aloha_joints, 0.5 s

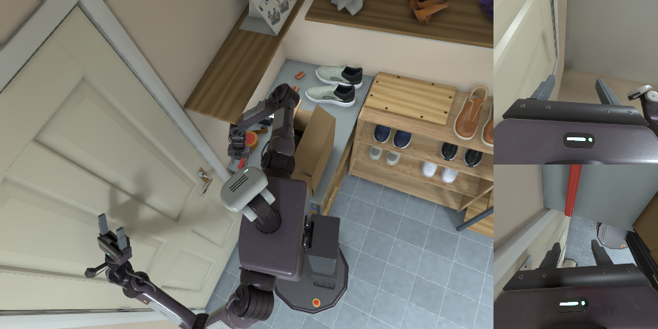R joints 30 88 -63 102 -45 3 7, 376 -414 978, 16 23 -96, -98 -4 -17, 60. L joints 44 29 -22 97 -2 55 -71, 509 102 1609, -17 -60 78, -94 35 6, 80. Torso joints 929. Base. Camera -129 197 2394, 29 -37 -88, -95 -20 -23
[0.770, 0.498, -0.390, 1.692, -0.038, 0.963, -1.246, 0.73, 0.516, 1.534, -1.107, 1.781, -0.792, 0.053, 0.125, 0.55, 0.929, 0.000, 0.000, 0.000]

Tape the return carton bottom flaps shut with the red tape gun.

[0.768, 0.499, -0.388, 1.695, -0.038, 0.963, -1.244, 0.73, 0.655, 1.330, -1.196, 1.377, -1.005, -0.072, 0.209, 0.55, 0.929, 0.000, 0.000, 0.000]
